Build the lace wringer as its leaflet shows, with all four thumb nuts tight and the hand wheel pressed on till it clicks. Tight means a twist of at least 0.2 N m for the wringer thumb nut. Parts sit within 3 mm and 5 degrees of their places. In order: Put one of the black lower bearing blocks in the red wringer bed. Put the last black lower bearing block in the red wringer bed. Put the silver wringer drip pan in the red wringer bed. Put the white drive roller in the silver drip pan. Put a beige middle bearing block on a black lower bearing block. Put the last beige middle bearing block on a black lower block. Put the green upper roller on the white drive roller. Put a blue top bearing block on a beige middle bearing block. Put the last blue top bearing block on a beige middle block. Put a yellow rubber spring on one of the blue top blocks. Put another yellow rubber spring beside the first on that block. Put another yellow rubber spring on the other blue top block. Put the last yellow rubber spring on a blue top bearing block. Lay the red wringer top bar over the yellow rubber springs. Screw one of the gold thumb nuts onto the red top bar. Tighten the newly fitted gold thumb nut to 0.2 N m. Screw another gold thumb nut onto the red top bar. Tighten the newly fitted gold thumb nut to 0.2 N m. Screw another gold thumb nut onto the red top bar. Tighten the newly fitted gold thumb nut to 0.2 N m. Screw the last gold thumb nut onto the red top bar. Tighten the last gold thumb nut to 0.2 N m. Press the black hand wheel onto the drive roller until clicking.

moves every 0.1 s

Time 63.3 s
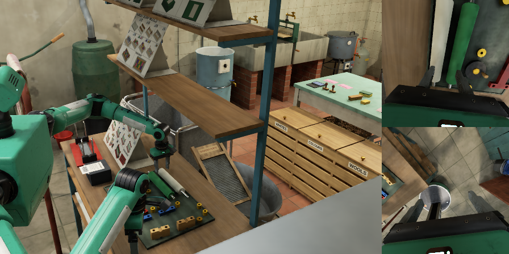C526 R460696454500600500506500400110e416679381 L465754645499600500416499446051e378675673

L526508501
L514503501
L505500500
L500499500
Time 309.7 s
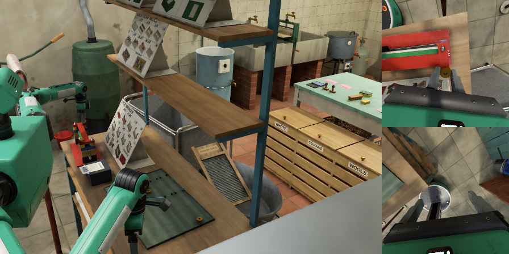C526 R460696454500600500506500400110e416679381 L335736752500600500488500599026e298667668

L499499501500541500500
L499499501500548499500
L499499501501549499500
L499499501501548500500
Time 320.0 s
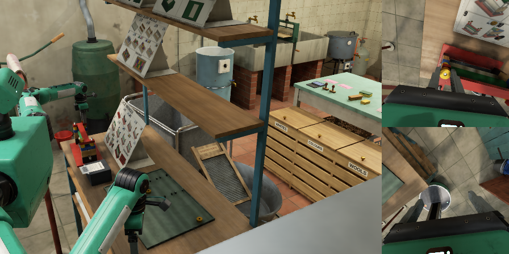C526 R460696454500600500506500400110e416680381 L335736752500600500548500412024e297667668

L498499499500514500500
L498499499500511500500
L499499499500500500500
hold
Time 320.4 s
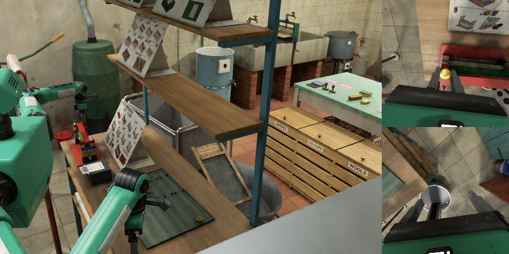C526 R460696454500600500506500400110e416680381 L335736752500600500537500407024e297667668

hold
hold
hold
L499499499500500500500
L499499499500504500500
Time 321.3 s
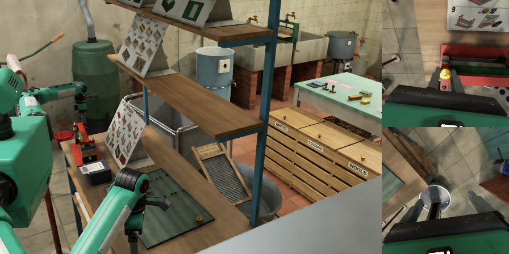C526 R460696454500600500506500400110e416680381 L335736752500600500531500405024e297667668

L499499499500506500500
L499499499500510500500
L499499499500507500500
hold
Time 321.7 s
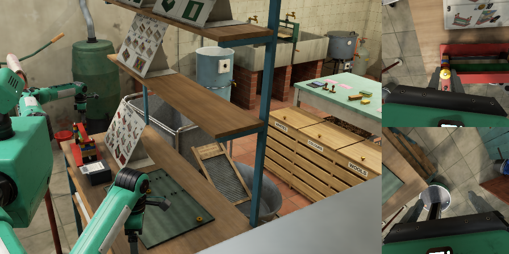C526 R460696454500600500506500400110e416680381 L335736752500600500523500403024e298667668

hold
L499499499500506500500
L499499499500510500500
L499499499500508499500
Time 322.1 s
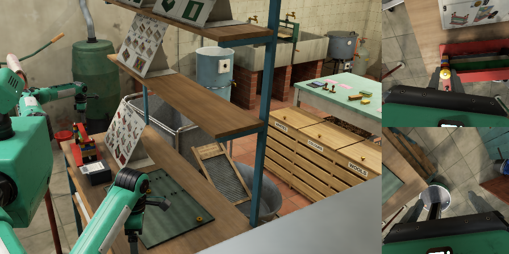C526 R460696454500600500506500400110e416680381 L335736752500600500515500401024e298667668

hold
hold
L499499500500506500500
L499499500500510500500
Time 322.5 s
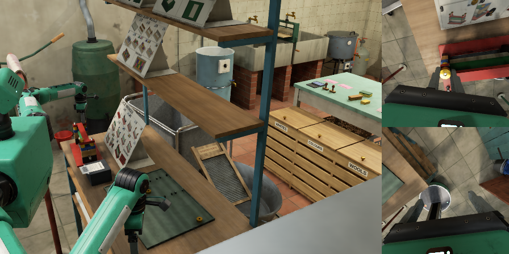C526 R460696454500600500506500400110e416680381 L335736752500600500509500400024e297667668

L499499500500507500500
hold
hold
L499499500500506500500
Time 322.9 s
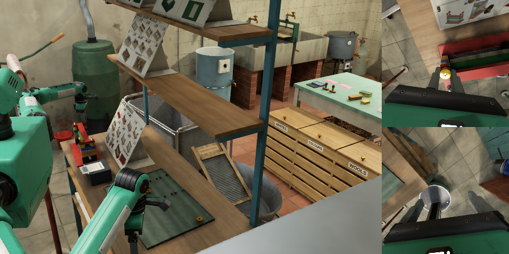C526 R460696454500600500506500400110e416680381 L335736752500600500505500400024e298667668

L499499500500510500500
L499499500500508500500
hold
hold
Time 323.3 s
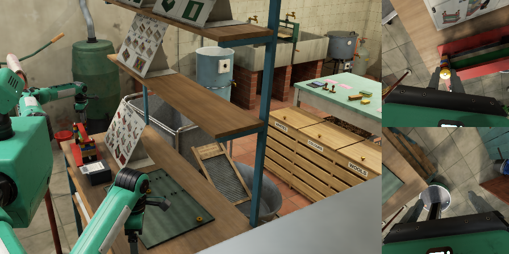C526 R460696454500600500506500400110e416680381 L335736752500600500497500400024e298667668

L499499500500510500500
L499499500500517500500
L499499500500513500500
hold
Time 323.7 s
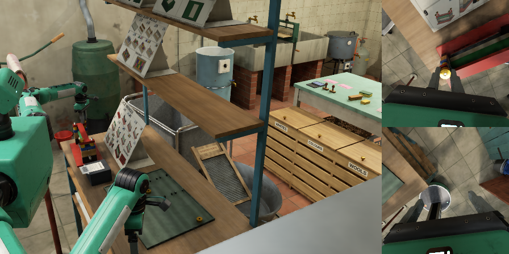C526 R460696454500600500506500400110e416680381 L335736751500600500481500402024e298667668

hold
L499499500500510500500
L499499500500517500500
L499499500500513500500
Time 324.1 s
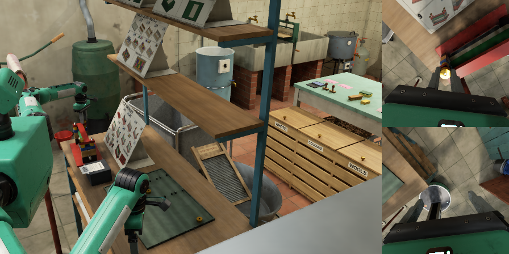C526 R460696454500600500506500400110e416680381 L335736751500600500468500405024e298667668

hold
hold
L499499500500510499500
L499499500500517499500
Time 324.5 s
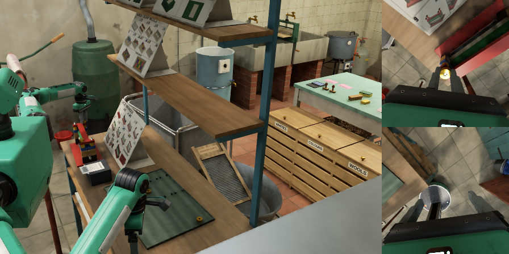C526 R460696454500600500506500400110e416680381 L335736751500600499458500409024e298667668

L499499500501513500500
hold
hold
L499499501500510500500
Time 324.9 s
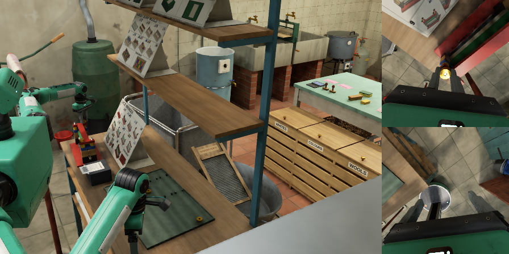C526 R460696454500600500506500400110e416680381 L335736751500600500451500413024e297667668

L499499501500518500500
L499499501501514500500
hold
hold
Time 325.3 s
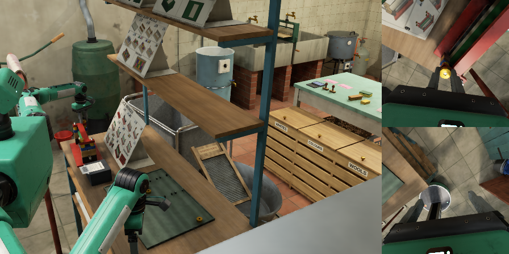C526 R460696454500600500506500400110e416680381 L335736751500600500439500421025e297667668

L499499499500500500500
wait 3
L499499499500500500515
L499499499500500500512
hold
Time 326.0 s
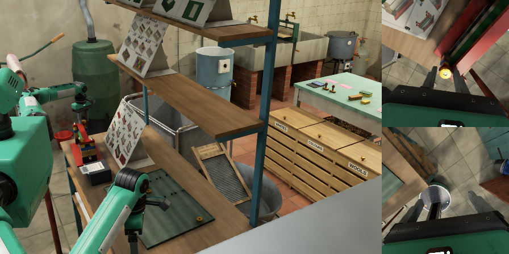C526 R460696454500600500506500400110e416680381 L335736752500600500439500421040e297667668

hold
L499498499
L500488499500501499500
L502477497
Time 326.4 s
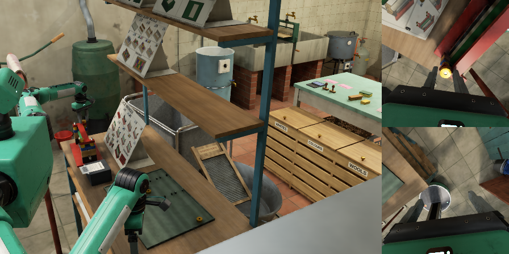C526 R460696454500600500506500400110e416680381 L335734752500600500439500421037e297666668

L511475486500495500500
L521479473500488500504
L529487464500484500500
L532496460500482500500
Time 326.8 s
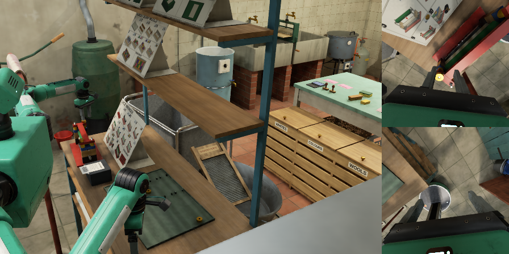C526 R460696454500600500506500400110e416680381 L344726742500600500451500413041e292663665

L533501459500481500500
L533502459499480500500e495501498
L533502459499481499500e499503499
L534501458500481499500e501502501
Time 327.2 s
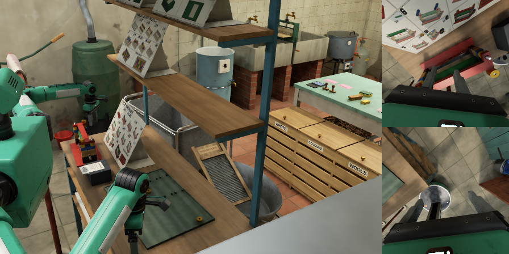C526 R460696454500600500506500400110e416680381 L359726724500600500479500402041e289663663

L534501458500481500500e504500503
L534501459499481500500e508500505
L534502459499481499500e510501506
L533503459499481499500e512501507
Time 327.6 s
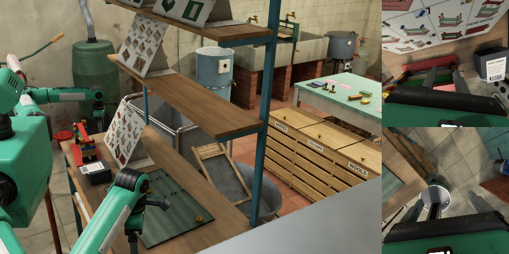C526 R460696454500600500506500400110e416680381 L375727707500600501508501400041e292663665

L532503459499481500500e515500509
L532504459500481500500e519500511
L533506459500481500500e522500512
L532508460500481500500e525501513
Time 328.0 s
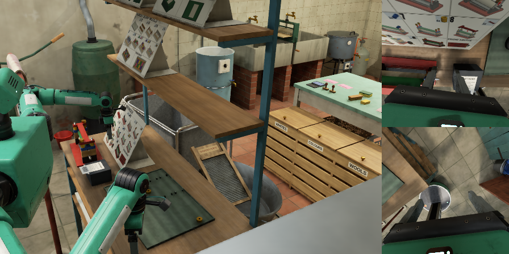C526 R460695454500600500506500400110e416679381 L390730689500600501537501407041e300663669

L532510461500482500500e528501513
L531511461499482499500e531501513
L531511460499481499500e534501513
L531512461500482500500e538501512
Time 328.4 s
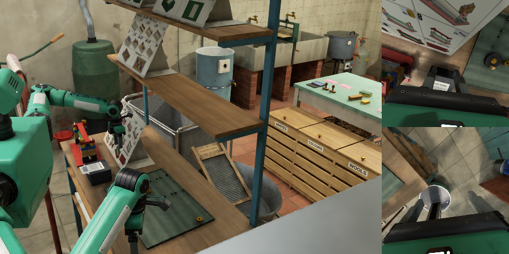C526 R460696454500600500506500400110e416680381 L405735672500600500562500421041e313663675

L532514461500482500500e542501511
L532514461500481499500
L531513461500482500500
L531513461500482500500
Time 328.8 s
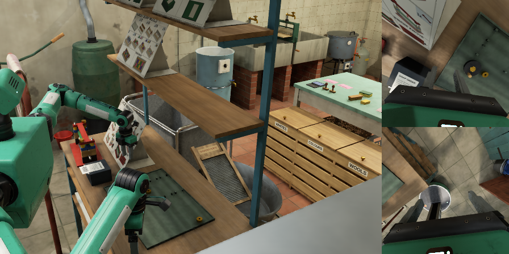C526 R460696454500600500506500400110e416680381 L420742655500600500581501441041e333664679

L531513461500482499500
L531513461500482499500
L531513462500482500500e555502497
L531514462500481500500
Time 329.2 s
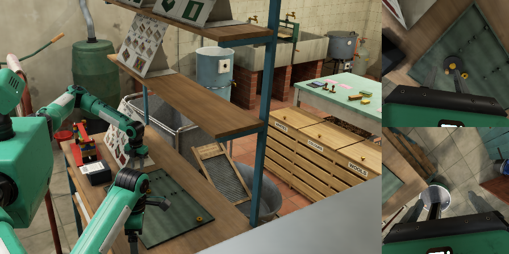C526 R460695454500600500506500400110e416680381 L434748638499600500594501466041e356666679

L531512463500482499500
L527513465500484499500
L522509472500487499500
L515506481500491500500
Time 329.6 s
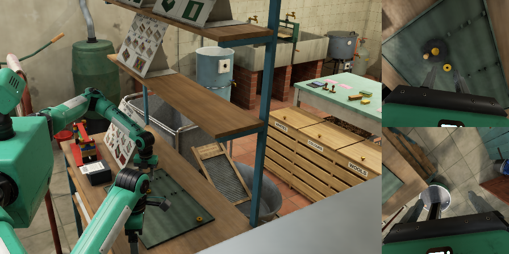C526 R460696454500600500506500400110e416679381 L447754623500600500600500490041e376668674

L507502489500495500500
L502500496
hold
hold
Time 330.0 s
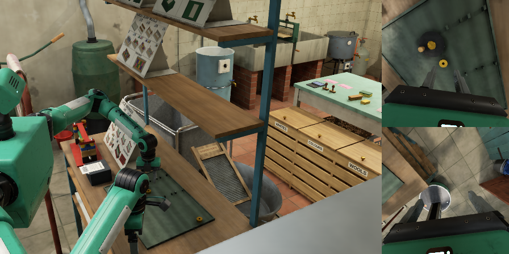C526 R459696454500600500506500400110e416679381 L449755621500600500600500495041e379669673

hold
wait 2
L498499501
hold
L499499500
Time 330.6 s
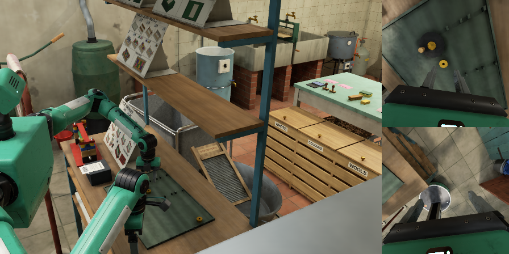C526 R460696454500600500506500400110e416679381 L449755621500600500600500495041e379669673

hold
hold
L498501499500496499500
L497504498500492499500
L496506498500490500500
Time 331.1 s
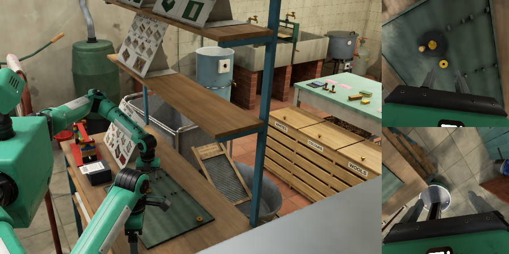C526 R460696454500600500506500400110e416679381 L449756621500600500600500501041e379669673

L497507499500489500500
L497514499500491500500
L497520499499493500500
L498522499e507505497
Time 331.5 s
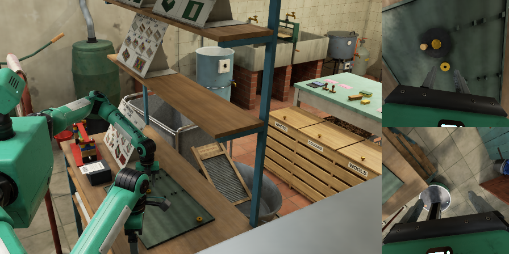C526 R460696454500600500506500400110e416679381 L448762620500600500599500515041e380672672

L499520499e509504496
L500515500
L499510499
L499504499
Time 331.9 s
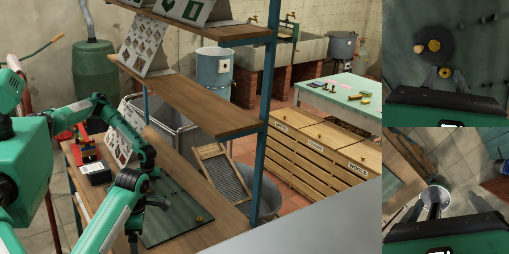C526 R460696454500600500506500400110e416679381 L448770620500600499599500515041e382674671

hold
hold
L499499500501500500460
hold
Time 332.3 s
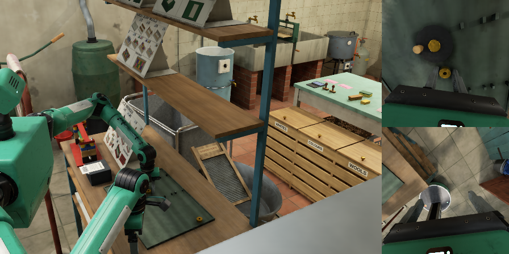C526 R460696454500600500506500400110e416679381 L448770620500600500599500515026e382674671

hold
hold
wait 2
L498490500
L498479500
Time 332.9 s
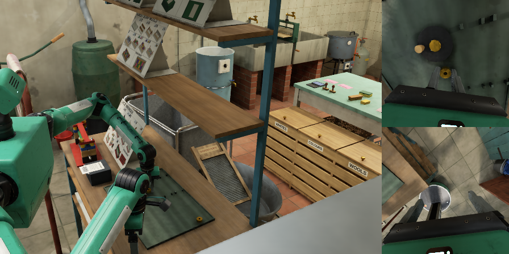C526 R460696454500600500506500400110e416680381 L448767620500600500599500515026e382673671

L498465501
L495456504500498500500
L483460513500493500500
L471468523500487500500
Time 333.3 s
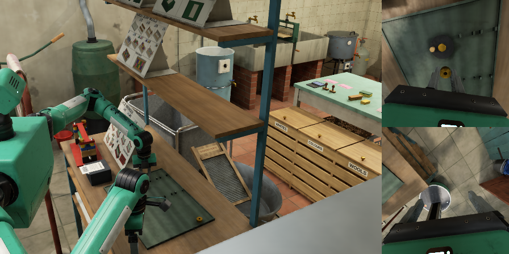C526 R460696454500600500506500400110e416679381 L444752623500600500598499520026e373668675

L464477529500484500500
L461482532500483500500
L461484533500483501500
L461484533500483501500
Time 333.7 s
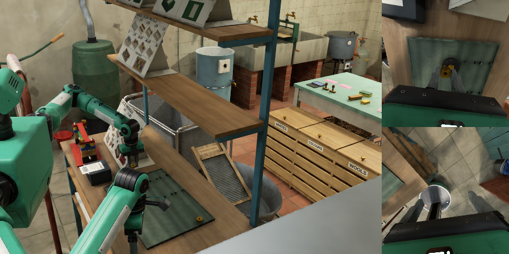C526 R459695454500600500506500400110e416680381 L426743639500600500588500547026e348665679

L461485532500483500500
L461485532500482500500
Re501499501 L461484532500483501500e447500492
L461484533500483501500
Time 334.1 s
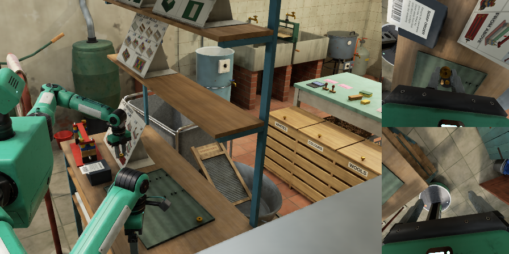C526 R460696454500600500506500400110e416679381 L408736653501600499572500569026e323663677

L461485532500483500500
L460485532501483500500
L460486532501482501500
L460488533500482501500e460500482
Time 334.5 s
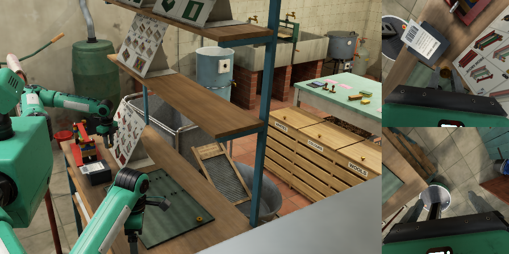C526 R460696454500600500506500400110e416679381 L391730668500600500551500586026e301662670

L460490534500482500500e463503480
L460492533500483500500e467501480
L460495534501483500500e471499481
L460497534501482500500e475499482
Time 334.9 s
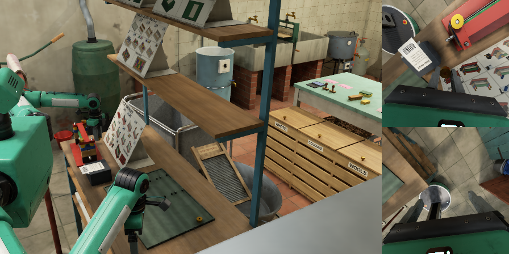C526 R460696454500600500506500400110e416679381 L373728683501600500526500597026e285663660

L461499532500482501500e479500484
L464501529500484501500e483500486
L472501523501488500500e488500490
L481500515501492500500
